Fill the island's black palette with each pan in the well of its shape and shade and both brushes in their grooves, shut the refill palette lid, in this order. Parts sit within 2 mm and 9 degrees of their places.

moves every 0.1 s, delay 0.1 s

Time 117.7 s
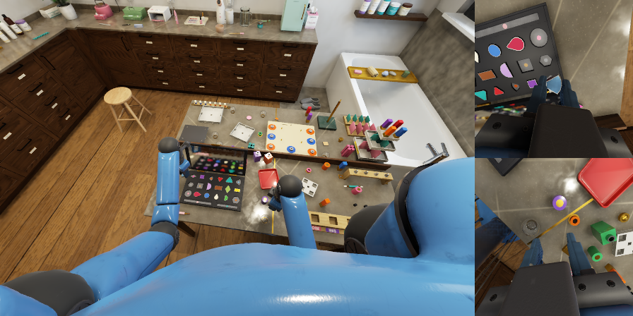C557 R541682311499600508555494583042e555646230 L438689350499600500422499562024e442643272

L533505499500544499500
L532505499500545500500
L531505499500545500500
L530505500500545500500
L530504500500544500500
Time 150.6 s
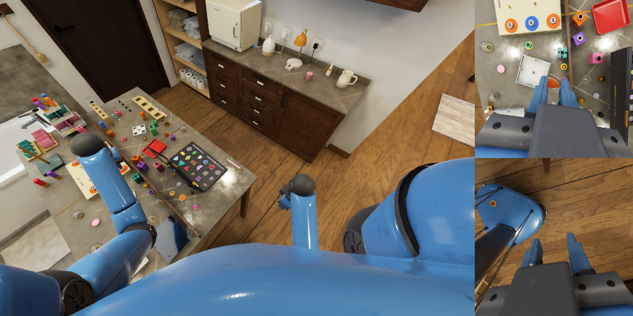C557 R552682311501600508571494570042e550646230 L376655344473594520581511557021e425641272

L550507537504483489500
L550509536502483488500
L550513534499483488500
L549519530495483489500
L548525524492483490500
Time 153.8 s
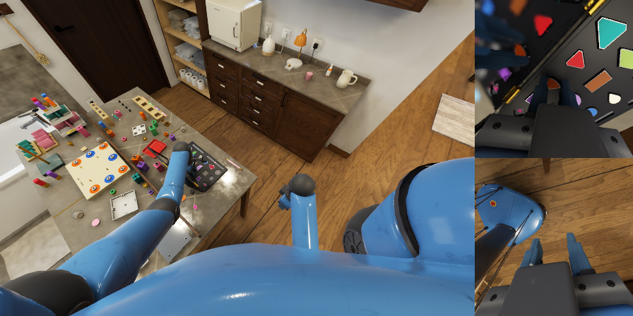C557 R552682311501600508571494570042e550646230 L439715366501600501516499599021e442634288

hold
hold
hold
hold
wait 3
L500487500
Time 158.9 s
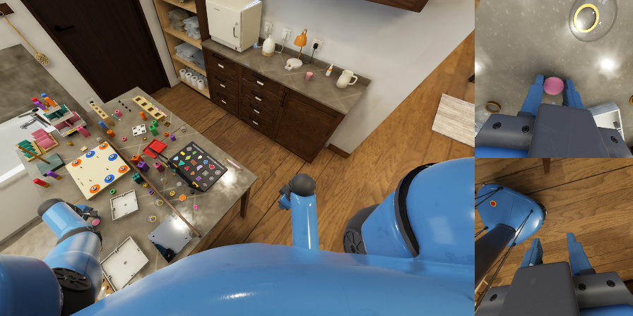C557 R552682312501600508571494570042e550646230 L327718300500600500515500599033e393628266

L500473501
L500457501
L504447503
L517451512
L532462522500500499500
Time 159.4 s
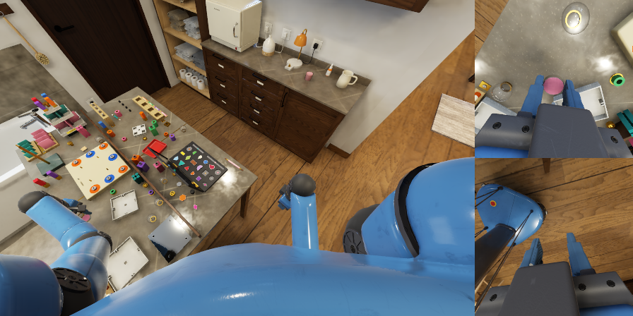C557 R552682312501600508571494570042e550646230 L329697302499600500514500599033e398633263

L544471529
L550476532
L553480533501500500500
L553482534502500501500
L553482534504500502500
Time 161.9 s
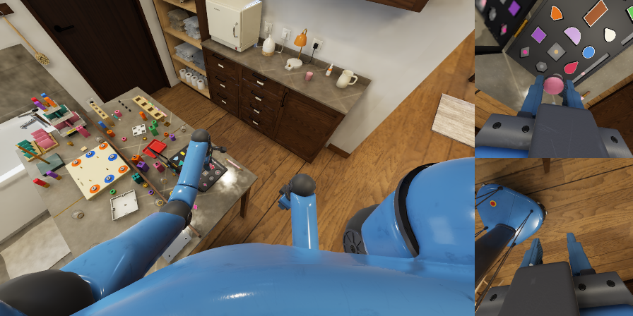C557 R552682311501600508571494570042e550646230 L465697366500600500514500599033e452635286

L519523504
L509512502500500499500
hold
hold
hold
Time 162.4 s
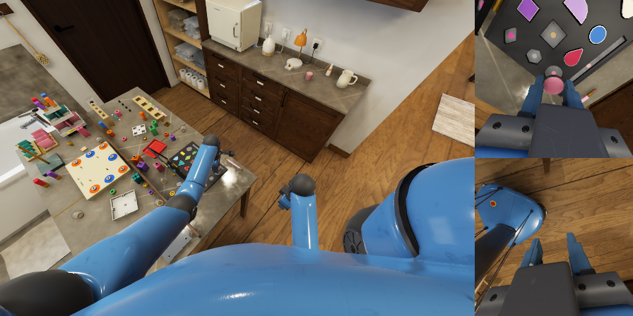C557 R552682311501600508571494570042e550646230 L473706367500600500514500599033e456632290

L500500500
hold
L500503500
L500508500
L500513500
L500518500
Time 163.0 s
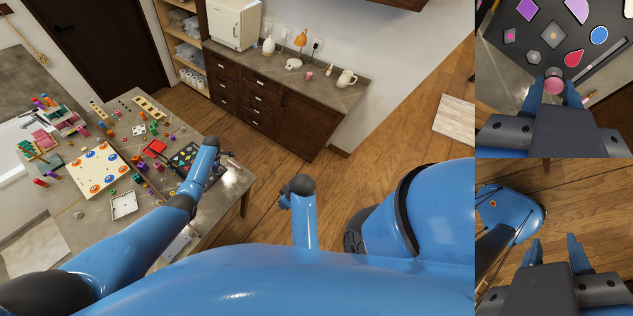C557 R552682311501600508571494570042e550646230 L472707367500600500514500599033e456632291

L500518500
L501512500
L501506500
L500502500
hold
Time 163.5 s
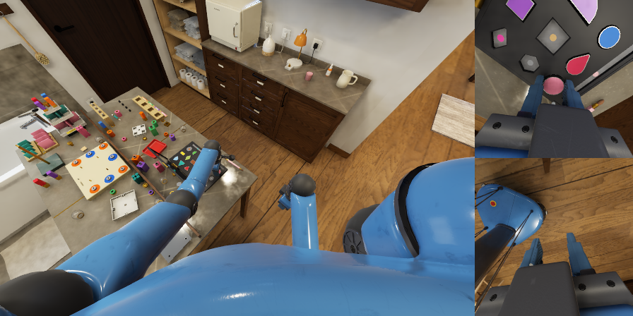C557 R552682311501600508571494570042e550646230 L473715367500600500514500599033e457630293

hold
hold
L500500500500500500510
L500500500500500500505
hold
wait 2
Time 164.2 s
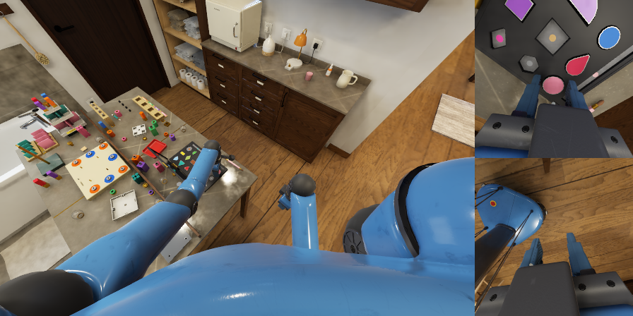C557 R552682311501600508571494570042e550646230 L473715367500600500514500599043e457629294

hold
hold
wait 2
L500487499501503500500
L500474498501508500500
L499466491502513500500
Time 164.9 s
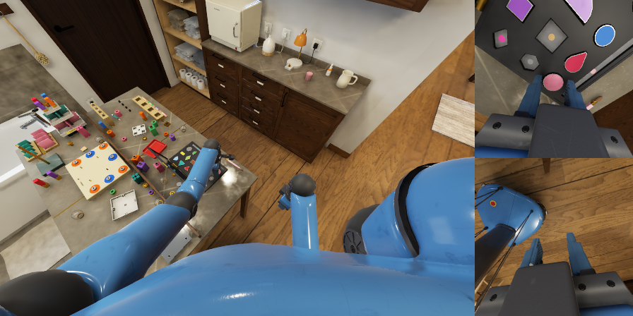C558 R552682311501600508571494570042e550646230 L473711367500600501517499598038e456631292

L497462482503518501491
L495464469503524502500
L493468459504528502500
L493473453504532502500
L493478449504535503500
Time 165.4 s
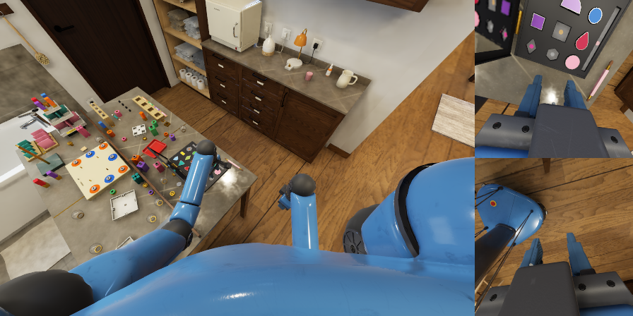C557 R552682311500600508571494570042e550646230 L470692352500600508557493582035e453642273

L492488445504535504500
L490498444504535505500
L482507446504534506500
L473512451504532506500
L467514463503525505500
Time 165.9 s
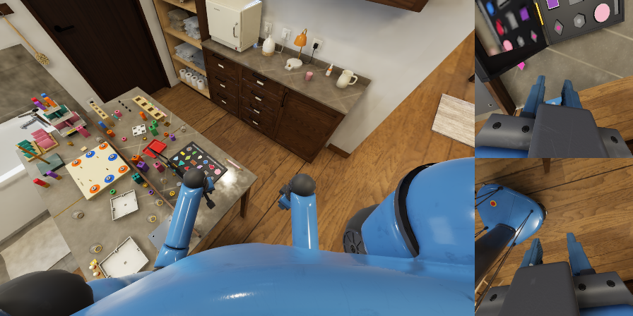C557 R552682312500600508571494570042e550646230 L463690323500599517595495530029e445649241

L466515477503519504500
L471513490502512503500
L478509500500507502500
L487505502500503501500
L496502501
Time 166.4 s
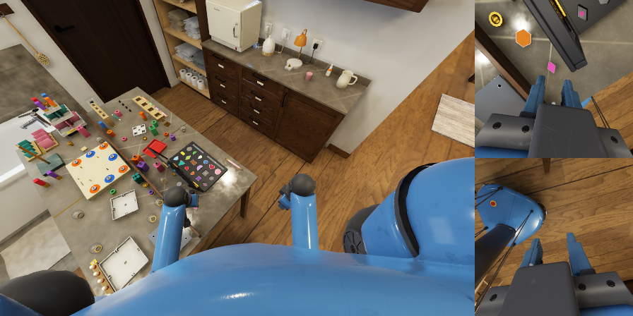C557 R552682312501600508571494570042e550646230 L447696315500598520600499503029e444649224

hold
hold
hold
hold
L502497501500495501500
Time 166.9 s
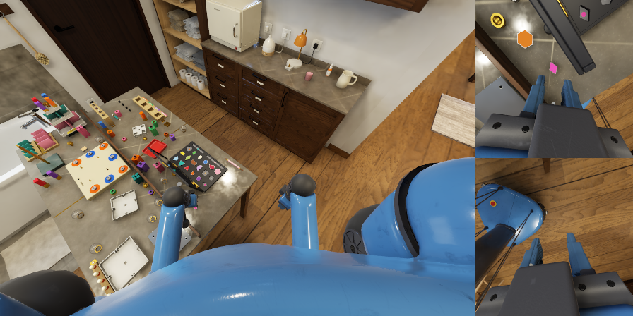C557 R552682312501600508571494570042e550646230 L447696315500598521600500503029e444648224

L503493500500489501500
L505490499500479502500
L506488499501471504500
L507488499503466505500
L508489498505463505500
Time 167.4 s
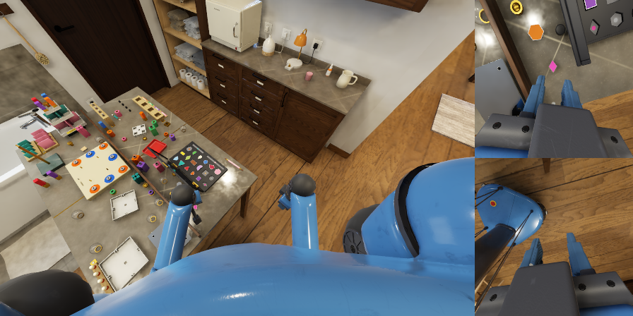C557 R552682312501600508571494570042e550646230 L449692315487597520592504539029e443649226

L510492498507462505500
L511497498508463505500
L508506500508469504500
L504513501507476504500
L499517501504487502500
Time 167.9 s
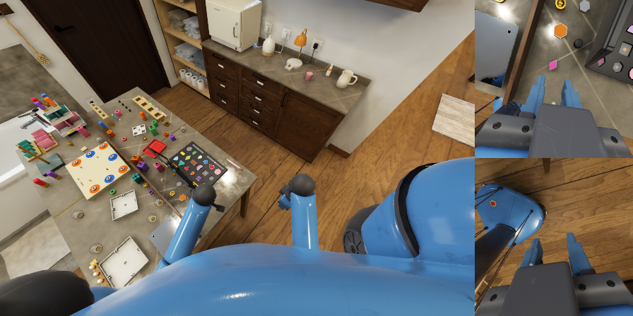C557 R552682311501600508571494570042e550646230 L454691314466592518549502587029e442649232

L495516502502496500500
L495509502
hold
hold
hold
hold
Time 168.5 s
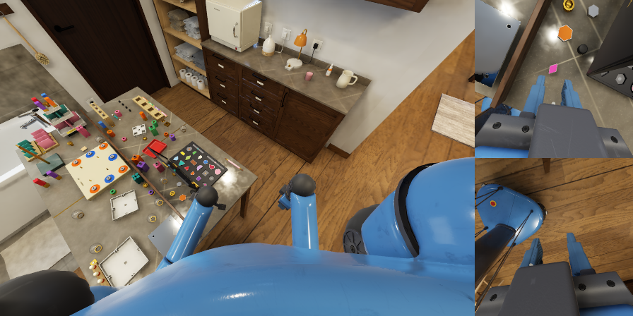C557 R552682312501600508571494570042e550646230 L453696315464591518543500590029e442649232

L499500500498506499500
L497500500496513498500
L495500500493523496500
L494500499491532495500
L493500499492537495500
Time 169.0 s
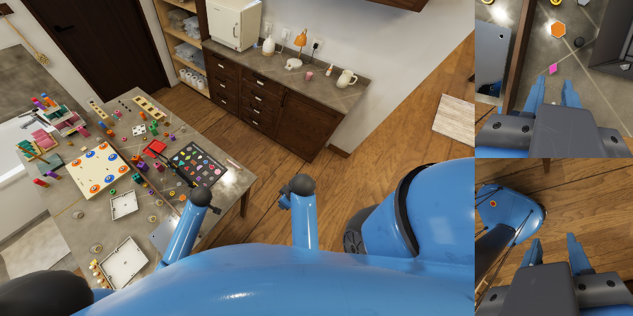C557 R552682311501600508571494570042e550646230 L451696315472594518565504576029e442649230

L494500500494540494500
L494499500495540495500
L494499500497537496500
L495500500499527497500
L496500500500517498500
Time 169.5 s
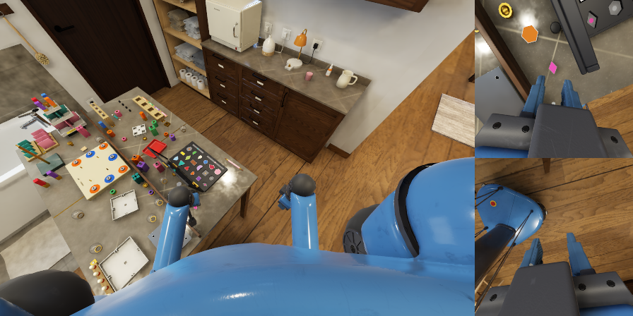C557 R552682312501600508571494570042e550646230 L448696315496598520599501515029e443649225

L498500500500509499500
L499500500
hold
hold
L502497500500495501500
L503493500500488502500
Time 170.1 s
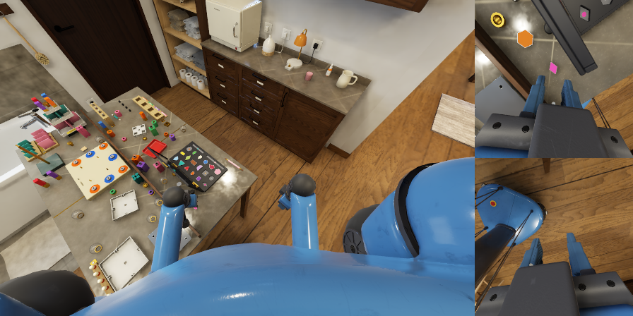C557 R552682312501600508571494570042e550646230 L447696315500598521600500504029e444648224

L505490499501479503500
L506488499501471504500
L507488499503466504500
L508489499505463505500
L510492499507462505500
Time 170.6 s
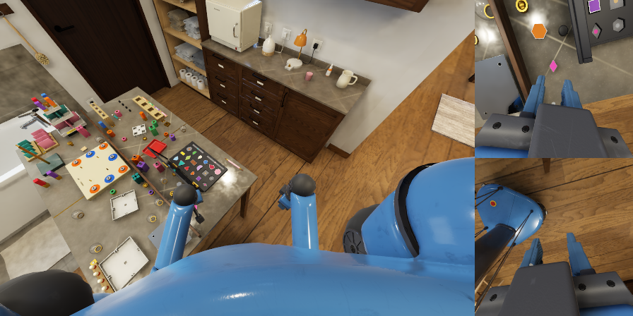C557 R552682312501600508571494570042e550646230 L450691315485597520589505546029e442649227

L512497498508464505500
L508506499508470504500
L503514501507477503500
L498517502504487502500
L495515503
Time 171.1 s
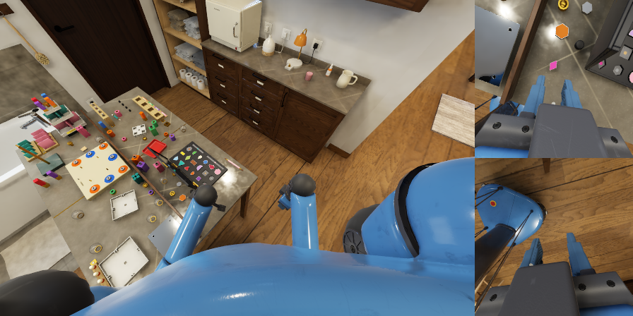C557 R552682311501600508571494570042e550646230 L454692314465592518546501589029e442649232

L496509502500499500500
hold
hold
hold
hold
hold
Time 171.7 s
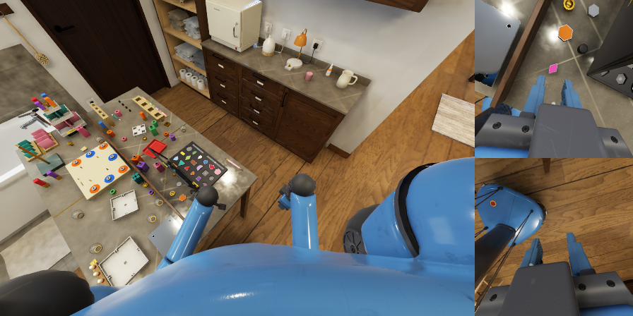C557 R552682312501600508571494570042e550646230 L453696315463591517543500590029e442649232

L500500499
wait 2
L500499500
hold
L500500500500501500500
L498500500499506499500
L496500500496512498500
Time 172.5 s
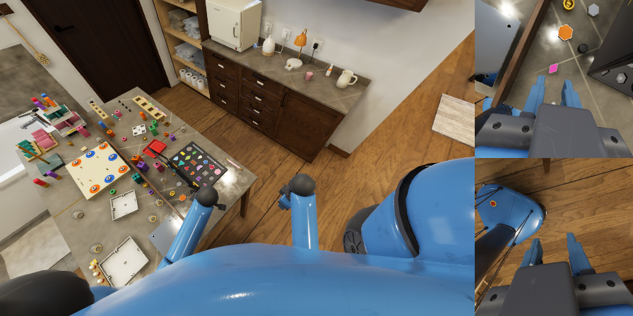C557 R552682311501600508571494570042e550646230 L453696315464592518544500590029e442649232

L495499500493522496500
L494499500492532495500
L493500499492538494500
L494500499493540494500
L494500500495539495500
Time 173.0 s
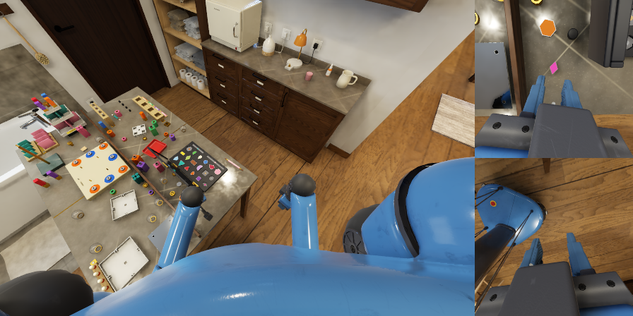C557 R552682312501600508571494570042e550646230 L450696315483597519584504553029e442649227

L494500501497536496500
L495500500499528497500
L496500500500518498500
L498500500500508499500
L499499500500502500500
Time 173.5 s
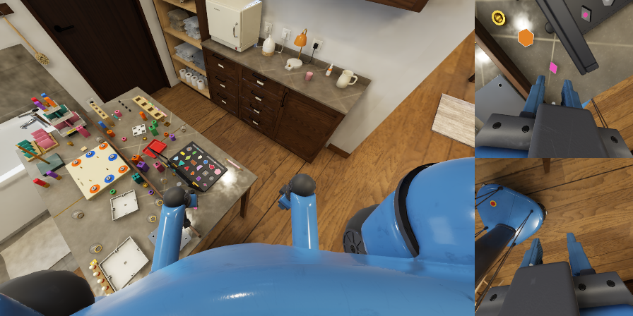C557 R552682311501600508571494570042e550646230 L447696315500598520600499505029e444648224

hold
L500500500
L501500500500499500500
L502497500500495501500
L503493499500489502500
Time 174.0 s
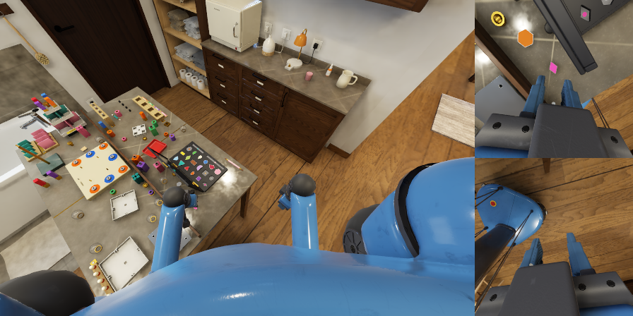C557 R552682311501600508571494570042e550646230 L447696315499598520600500506029e444648224

L504490499501480502500
L506488499502471503500
L507488499503465505500
L508489499504463505500
L511492499507463505500
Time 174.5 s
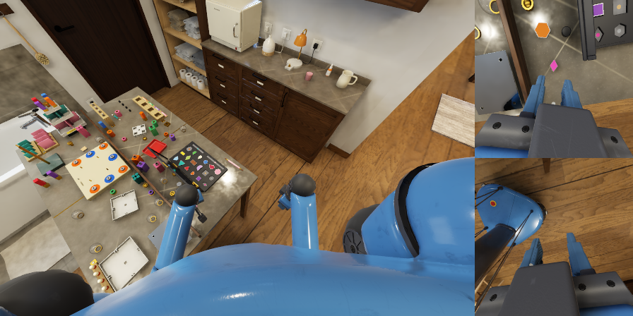C557 R552682312501600508571494570042e550646230 L450690315482596520585505553029e442649226

L512497499508464505500
L508506500508470505500
L503514501507477504500
L498517502504487502500
L495515503
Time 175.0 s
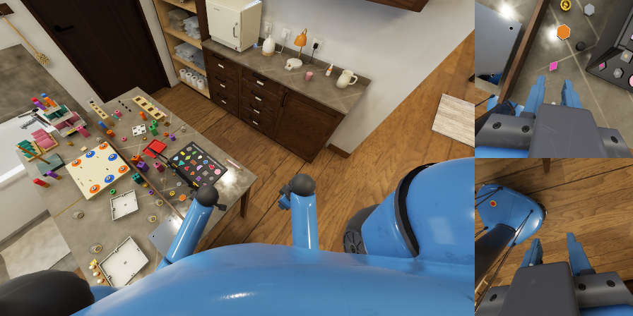C557 R552682311501600508571494570042e550646230 L454693314463591517544501590029e442649232

L496509501
L498503500500500499500
hold
hold
L499499500499506499500
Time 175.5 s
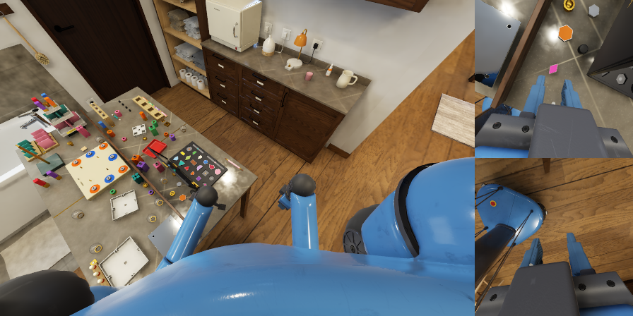C557 R552682312501600508571494570042e550646230 L453696315464592517543500590029e442649232

L497500500496513498500
L495500500493523496500
L494500500492532495500
L494500499492537495500
L494500499493539495500
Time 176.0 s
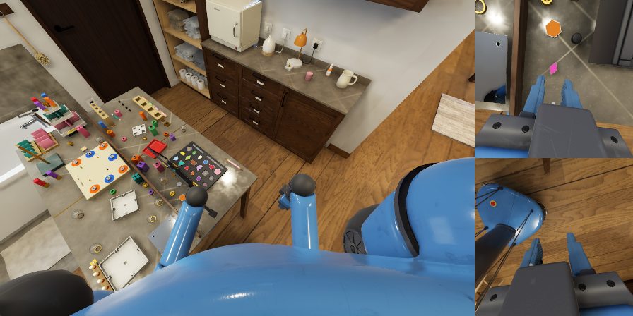C557 R552682311501600508571494570042e550646230 L450696315477595519575505566029e442649228

L494499500495539495500
L494499500497537495500
L495500500499527497500
L496500500500517498500
L498500500500509499500
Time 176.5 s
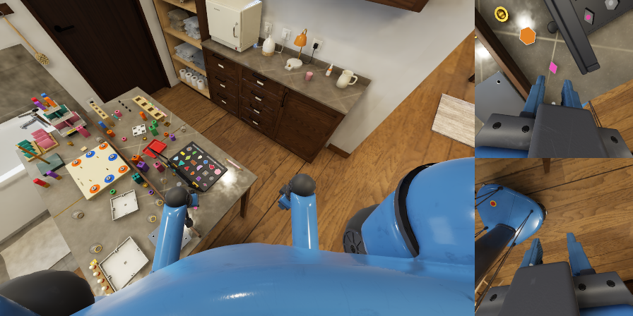C557 R552682311501600508571494570042e550646230 L447696315498598521600500509029e444649224

hold
hold
hold
L501496500500495501500
L503493500500488502500
L505490499501479503500
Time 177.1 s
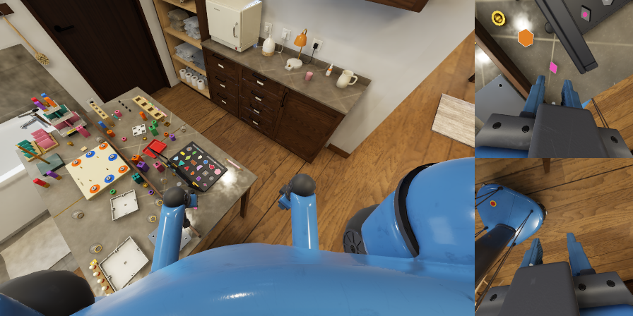C557 R552682311501600508571494570042e550646230 L447696315498598521600500507029e444648224

L506488499501471504500
L507488499503466504500
L509489499505463505500
L511492499507463505500
L511497498508464505500
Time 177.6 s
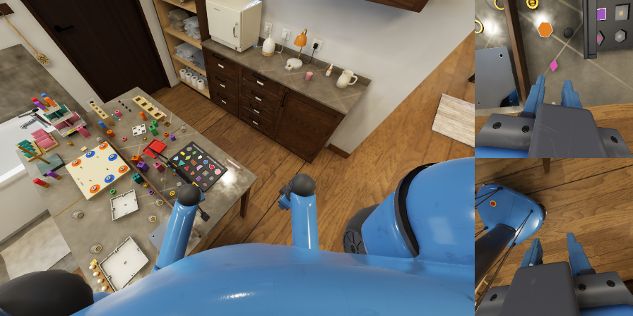C557 R552682312501600508571494570042e550646230 L451690315480596519581505559029e442649228

L508506499508470504500
L504514501507477503500
L498517502504487502500
L495515503
L496509501
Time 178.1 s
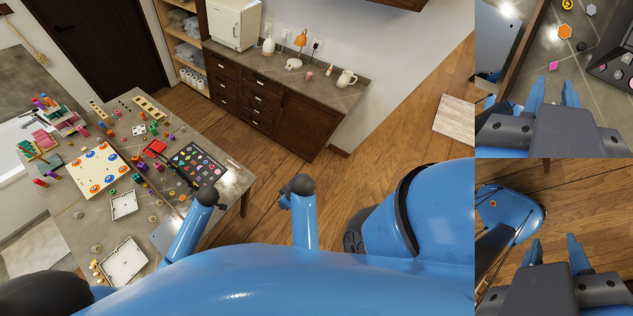C557 R552682311501600508571494570042e550646230 L454694315464591517543500590029e442649232

hold
L500500500
hold
hold
L498500500498505499500
L496500500496512498500
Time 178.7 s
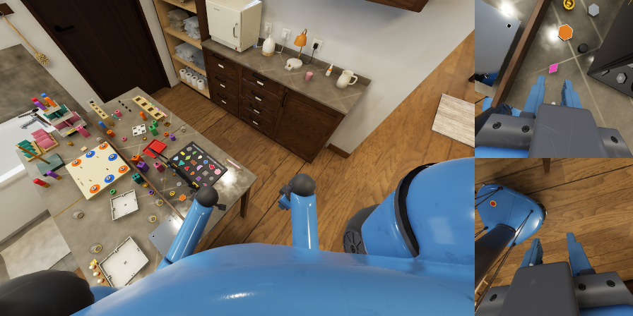C557 R552682312501600508571494570042e550646230 L453696315464592517543500590029e442649232

L495500500494523496500
L494499500492532495500
L493499499492537495500
L494500500493540494500
L494500500495540495500
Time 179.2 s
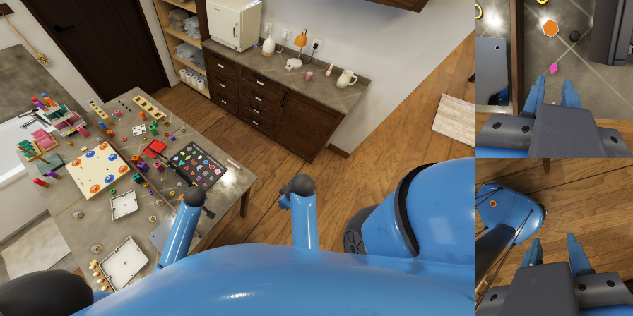C557 R552682312501600508571494570042e550646230 L450696315479596519580505560029e442649227

L494500500497537496500
L495500500499527497500
L496500500500517498500
L498500500500509499500
hold
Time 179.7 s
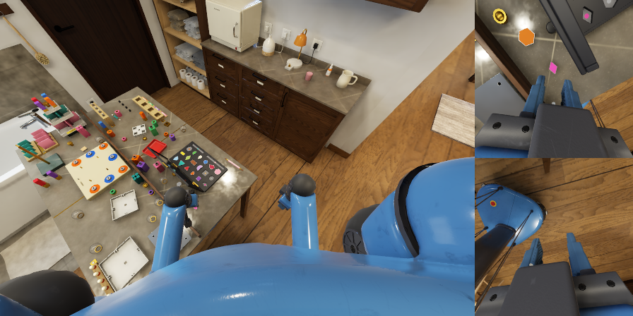C557 R552682311501600508571494570042e550646230 L447696315499598521600500506029e444648224

hold
L501496500500495501500
L503493500500488502500
L505490499501479503500
L506488499501471504500
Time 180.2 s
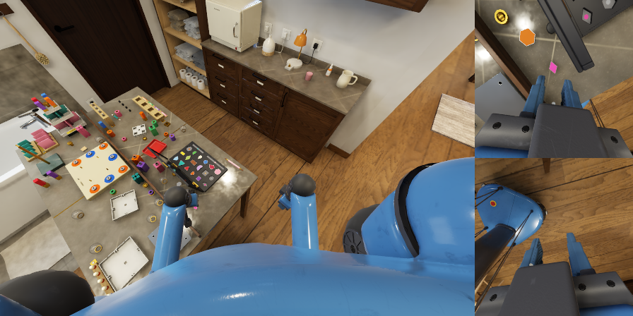C557 R552682312501600508571494570042e550646230 L448695315497598520599501512029e444649224

L507488499503466504500
L508489499505463505500
L511492499507463505500
L512497498508464505500
L508506499508470504500
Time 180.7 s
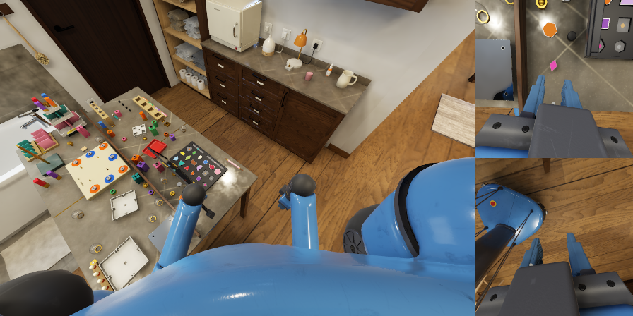C557 R552682312501600508571494570042e550646230 L452689314475595519572505569029e442649229

L503514501507477503500
L498517502504487502500
L496515503
L496509501
hold
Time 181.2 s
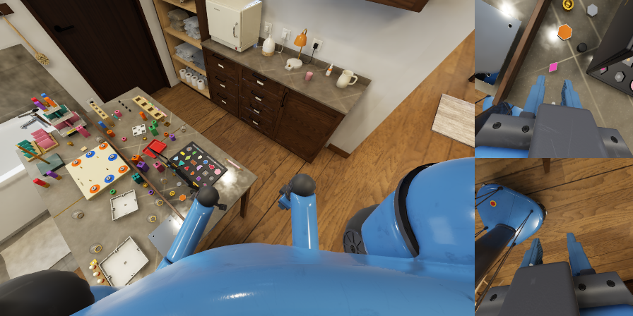C557 R552682311501600508571494570042e550646230 L453696315463591517543500590029e442649232

L500500500500500500500
hold
L500500500500500499500
L497504502499499496500
L493510504497499493500
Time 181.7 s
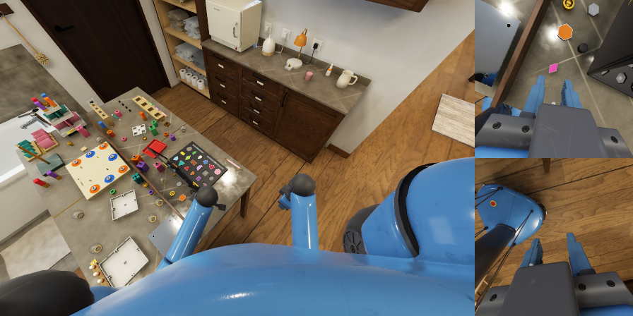C557 R552682311501600508571494570042e550646230 L453697315465592517543500590029e442649232

L489524505497499494500
L486536506498499496500
L488537505499500498500
L491530504
L494520502
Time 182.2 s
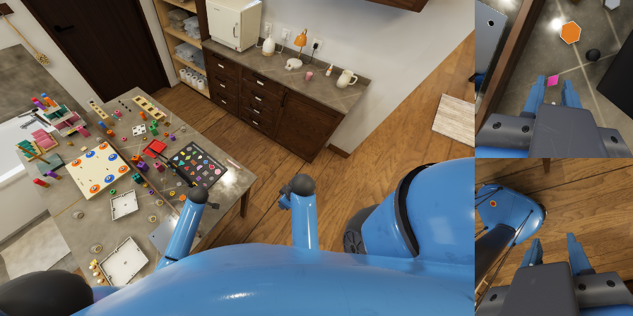C557 R552682311501600508571494570042e550646230 L447712318472595513542500591029e443649233

L497511501
L499504501
hold
L500500500
hold
L500500499500500500484
hold
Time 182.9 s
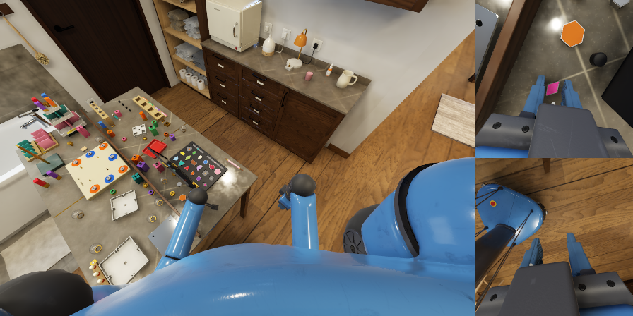C557 R552682311501600508571494570042e550646230 L445717319472595513542500591029e444649234

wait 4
L500500500500500500495
hold
hold
L503489499
L507476497
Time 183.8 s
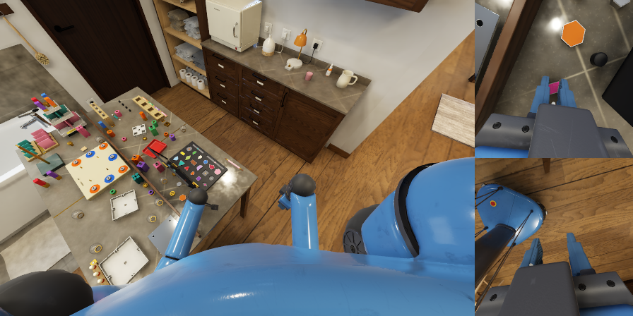C557 R552682312501600508571494570042e550646230 L445717319472595513542500591017e444649234

L512461495500499500500
L516451495500498500500
L519455502499496500500
L522464513499494500500
L525477529499493500500
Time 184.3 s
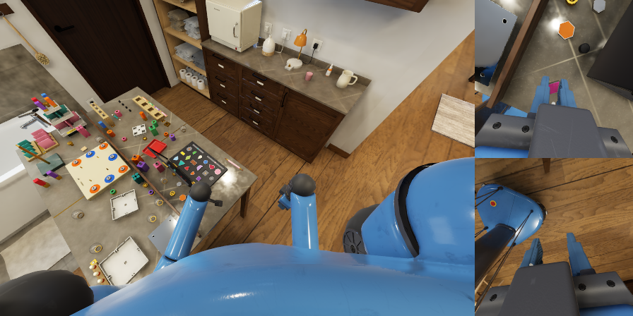C557 R552682312501600508571494570042e550646230 L453696317472595513539499592017e444650235

L524490543500492500500
L512501551500491500500
L498511550500491499500
L488522540501492499500
L484529528501494500500
